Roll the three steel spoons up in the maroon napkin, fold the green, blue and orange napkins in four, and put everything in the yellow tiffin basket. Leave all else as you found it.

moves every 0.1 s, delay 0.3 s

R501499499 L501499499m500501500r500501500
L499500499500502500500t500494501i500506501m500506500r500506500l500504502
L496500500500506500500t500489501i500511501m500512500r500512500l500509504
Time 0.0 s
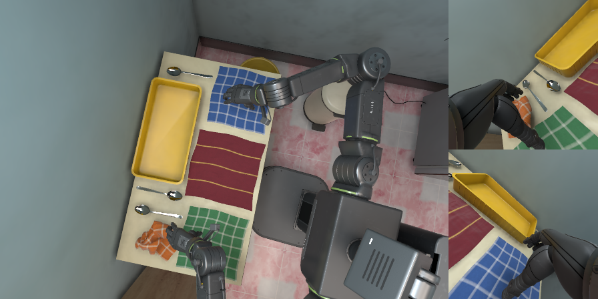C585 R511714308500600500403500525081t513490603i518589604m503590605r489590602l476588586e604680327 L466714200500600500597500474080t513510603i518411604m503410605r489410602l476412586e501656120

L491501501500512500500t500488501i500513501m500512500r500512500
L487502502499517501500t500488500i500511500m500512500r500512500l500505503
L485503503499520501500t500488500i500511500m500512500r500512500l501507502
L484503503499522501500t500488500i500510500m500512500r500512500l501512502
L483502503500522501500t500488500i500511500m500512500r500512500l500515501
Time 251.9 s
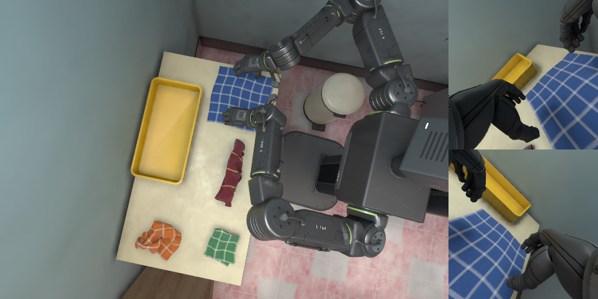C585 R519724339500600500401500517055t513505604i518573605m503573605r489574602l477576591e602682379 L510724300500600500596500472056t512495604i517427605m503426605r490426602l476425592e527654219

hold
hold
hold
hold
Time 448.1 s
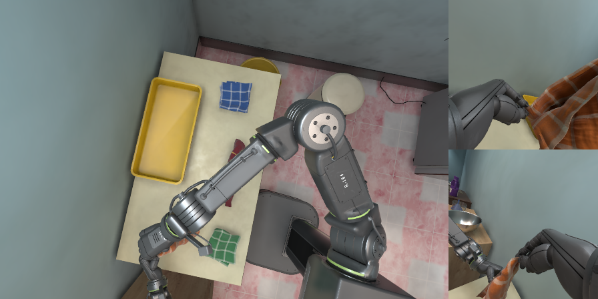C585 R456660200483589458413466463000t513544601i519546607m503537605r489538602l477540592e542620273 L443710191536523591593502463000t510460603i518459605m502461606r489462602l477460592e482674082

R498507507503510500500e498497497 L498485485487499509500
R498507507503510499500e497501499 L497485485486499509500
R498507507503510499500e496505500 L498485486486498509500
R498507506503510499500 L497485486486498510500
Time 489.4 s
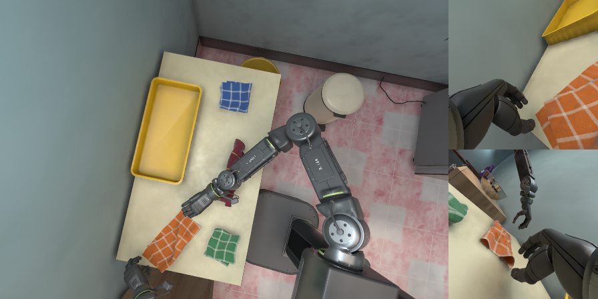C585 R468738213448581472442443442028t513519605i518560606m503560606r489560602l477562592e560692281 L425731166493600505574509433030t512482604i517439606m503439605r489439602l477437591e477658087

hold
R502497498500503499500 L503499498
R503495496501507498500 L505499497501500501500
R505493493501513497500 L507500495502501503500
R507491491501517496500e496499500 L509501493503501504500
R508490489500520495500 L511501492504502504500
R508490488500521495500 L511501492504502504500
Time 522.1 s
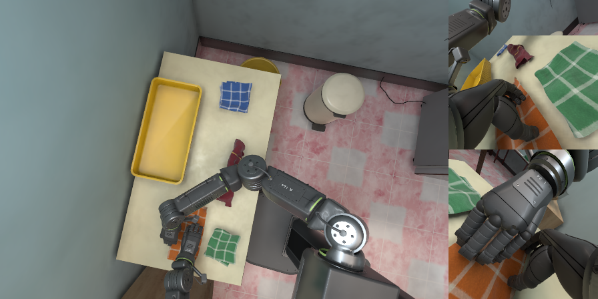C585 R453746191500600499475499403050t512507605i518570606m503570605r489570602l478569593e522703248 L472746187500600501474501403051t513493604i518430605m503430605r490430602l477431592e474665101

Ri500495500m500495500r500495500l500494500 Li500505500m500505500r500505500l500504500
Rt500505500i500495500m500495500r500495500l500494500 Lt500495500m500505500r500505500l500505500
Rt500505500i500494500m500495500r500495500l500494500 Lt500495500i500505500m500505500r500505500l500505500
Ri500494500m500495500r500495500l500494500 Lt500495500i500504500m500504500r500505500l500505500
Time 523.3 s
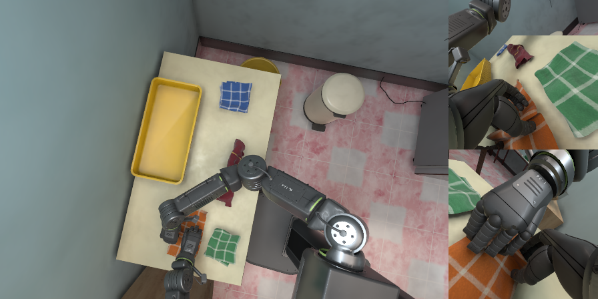C585 R453746191500600499475499403023t512518605i518554606m503553605r489551602l477554591e522703248 L472746187500600501474501403026t512484604i518445605m504446605r490449602l476449592e474665101

Rt500507500i500495500m500495500r500495500l500495500 Lt500493500i500505500m500505500r500505500l501506500
Rt500507499i500494499m500495500r500494500l501495500 Lt500492500i500505500m500505500r500505500l501505500
Rt500508499i500493498m500495500r500494500l501495500 Lt500492500i500506500m500505500r500505500
Rm500495500l500495500 Lt501491500i500506500m500505500r500505500
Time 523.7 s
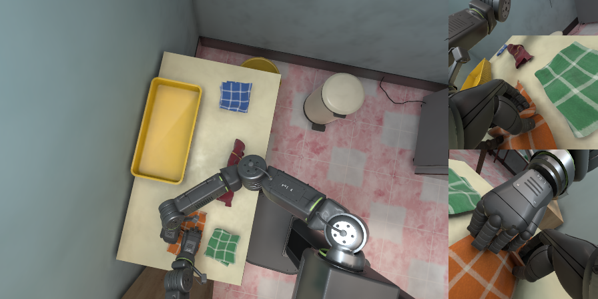C585 R453746192500600500474500403010t512524605i518546606m503547605r489545602l476547592e522703248 L472746187500600501474501403017t512480605i518450605m504452605r490455602l477456592e474665101

Rt501503500m500495500l500496500 Lt501491499i500506499m500505500
Rt501510498i499497499m500498499 Lt501491499i500507498m500505500
Rt502522492i498491496m501496497
Rt504532486i498486493m501493496 Lt502485496i499506498m500504498
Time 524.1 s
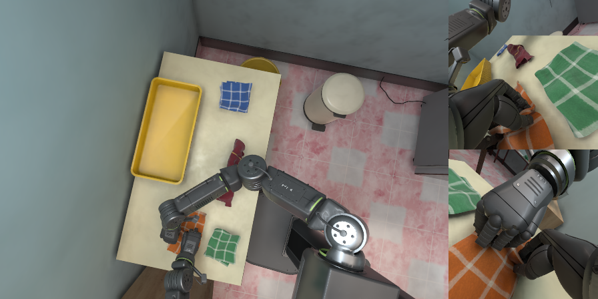C585 R453746191500600500475500403003t512526605i518541605m503542606r489539603l476541592e522703248 L472746187500600501474501403005t512474605i518456606m503457606r489461603l477460592e474665101

Rt504532484i498484492 Lt504473489i498512495m501507496
Rm501492496 Lt505465483i498516492m501509494
hold
Rt504530485
hold
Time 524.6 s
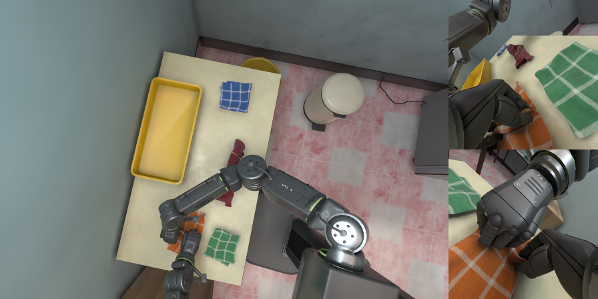C585 R453746191500600500475500403000t512530605i517541605m503541605r489538602l477540592e522703248 L472746187500600501474501403000t512472605i518460605m503459606r489462603l477460592e474665101

Lm500510495
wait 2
R502500500 L501499499
R501497500 L501496499
R501494500 L501493499499500500500
R501491499 L501491498
R501489499 L502489498
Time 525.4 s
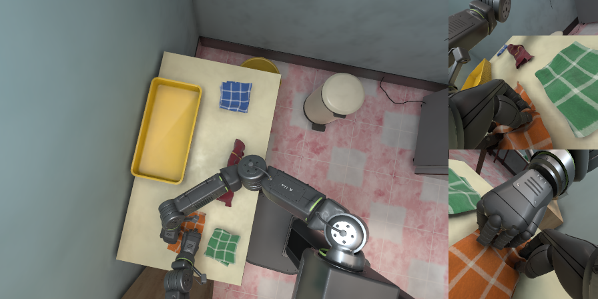C585 R453746191500600500474499403000t513530604i518541605m507541605r489538602l477540592e522703248 L472746187500600501474501403000t512470605i517459605m504459606r489462603l477460592e474665101

R501489499 L501489498
R501492499 L501492499
hold
hold
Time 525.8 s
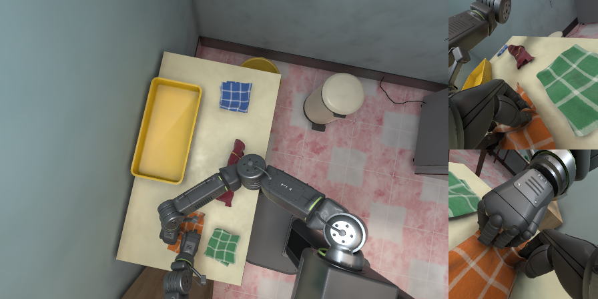C585 R453744191500600500475500403000t513530604i518541605m507541605r489538602l477540592e522702249 L472743186500600500474500403000t511469605i518459605m504459606r490462603l477460592e474663100

hold
R501496498 L501496499499500500500
R500492497499500500500 L501492497
R500487495498500500500 L500487495497500501500e501486499
R499484493497500501500 L499484493497500501500
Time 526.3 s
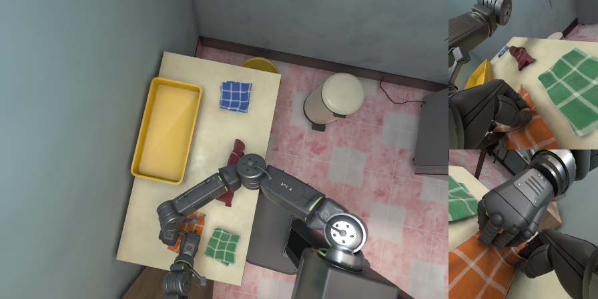C585 R453742191500600500474500403000t513530604i518541605m507541605r489538602l477540592e522701249 L472742186500600500474500403000t511469605i518459605m504459606r490462602l477460592e474662100

R499482492497500501500 L499482492496500501500
R499481492496500501500 L499481492496500501500
R499481491496500501500 L499481491496500501500
R499481491496500501500 L499481491496500501500
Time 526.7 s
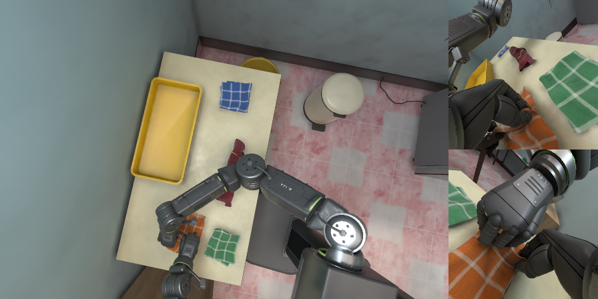C585 R453739190500600498475498403000t513530604i518541605m507541605r489538602l477540592e521701249 L472738185499600498474498403000t511469605i518459605m504459606r490462602l477460592e474659099

R498482490497500501500 L499482490496500501500
R498482489497500501500 L498482490497500501500
R498483488497500501500 L498483489497500501500
R498483488496500501500 L498483488497500501500e503488494
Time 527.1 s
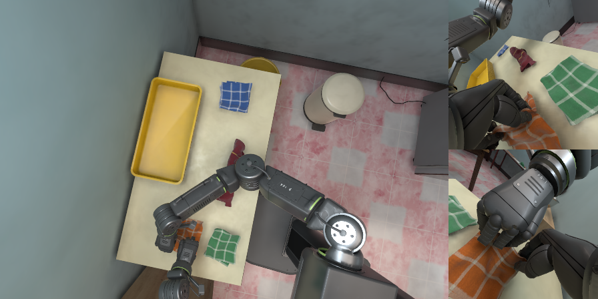C585 R452733187499600494475494403000t513530604i518542605m507541605r489538602l477540592e520700248 L471732182498600494474493404000t511469605i518459605m504459606r490462602l477460592e475654097

R498484488496500501500 L498484487496500501500
R497484488496500501500 L498484487496500501500
R497485486496500501500 L497485486496500501500
R497486485496500501500 L497486486496500501500
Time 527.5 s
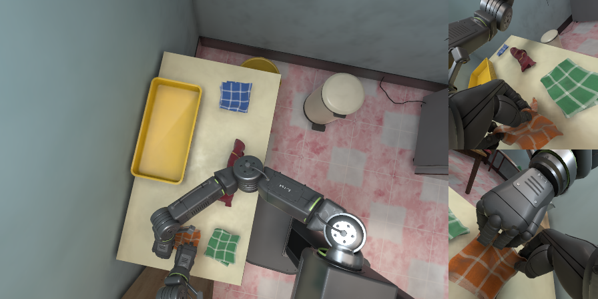C585 R451727183498600490475490404000t513530604i518541605m507541605r489538602l477540592e518699247 L470727178497599490474490404000t511469605i518459605m504459606r490462602l477460592e476650095

R497486484496500502500 L497487485496500501500
R497487485496500502500 L497488484496500501500
R498489486496500502500 L497489485496500501500
R498491487497500501500 L498490487496500501500
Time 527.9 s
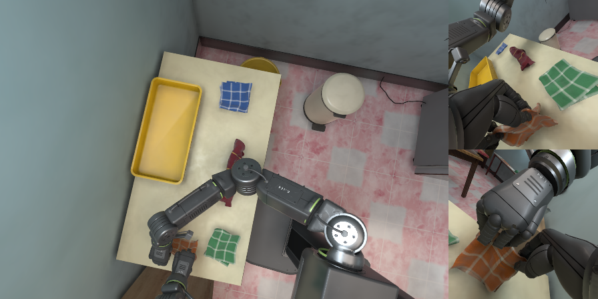C585 R450722179497599486475486404000t513530604i518542605m507541605r489538602l477540592e517697245 L469722174496599486474485404000t511469605i518459605m504459606r490462602l477460592e477646092

R499493490497500501500 L499493490
R499494492 L499494492
L500496495498500500500
hold
